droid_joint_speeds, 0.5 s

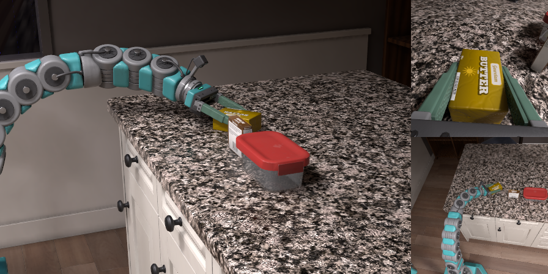R joints 3 7 -2 17 -60 18 -108, 717 -230 935, 59 -74 -34, -78 -62 0, 61. Torso joints 209. Camera 167 -1603 1409, 30 90 -33, 95 -33 -3

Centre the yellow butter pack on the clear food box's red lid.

[-0.07, 0.02, 0.11, -0.10, 0.03, 0.05, -0.41, 0.29, 0.000]
